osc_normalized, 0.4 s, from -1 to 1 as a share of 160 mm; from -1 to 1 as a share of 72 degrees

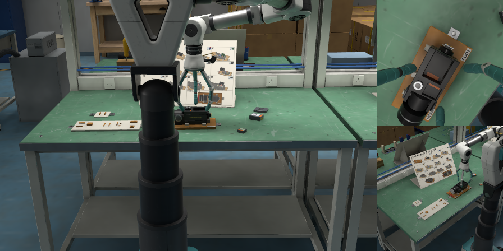R 353 -92 882, 1 0 -100, -100 -2 -1, 89, tips 0 -51 200, 44 25 199, -44 26 199. Base. Camera -1212 -199 1398, 93 8 -35, 8 -100 -2

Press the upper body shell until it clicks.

[0.032, -0.053, -0.007, 0.001, 0.000, 0.014, 0.26, 0.000, 0.034, 0.000, -0.028, -0.013, 0.000, 0.029, -0.019, 0.000, 0.000, 0.000, 0.000]
